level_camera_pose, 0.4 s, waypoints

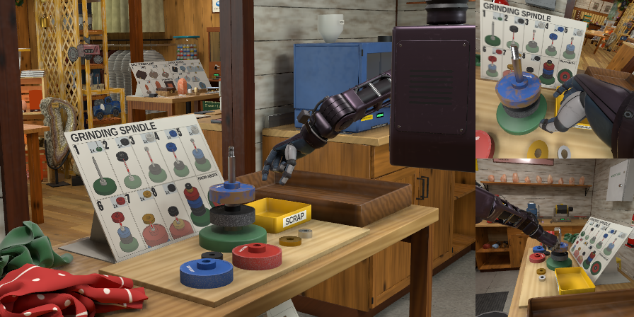R 76 315 1552, -41 87 -29, -58 0 82, 33, tips 13 8 104, 13 70 105, 6 37 62, -8 34 55, -18 33 50. Base. Camera 1325, 0 17 99, 100 2 0
R519579638459587471442500582033t500500500i500500500m500500500r500500500l500500500 B500500500

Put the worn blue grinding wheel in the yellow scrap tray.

R500570635462586467434500575032r500499500l500500499
